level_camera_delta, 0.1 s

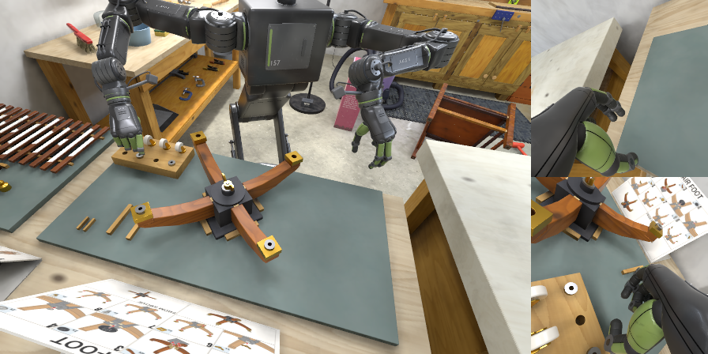R -344 513 589, 1 100 0, 43 -1 -90, 19, tips 17 23 106, 17 71 107, 6 43 74, -10 41 66, -21 39 60. L 311 442 529, 0 100 0, -51 0 86, 56, tips 15 -12 125, 24 -82 125, 7 -83 125, -10 -40 66, -21 -39 59. Base. Camera 1385, 5 72 69, 100 -7 0

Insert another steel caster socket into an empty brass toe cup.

R469522526500504501501t500500500i500501500m500500499r500500500l500500500 L500500500500500500501t500500500i500499500m500500500r500500500l500500499 B500500500
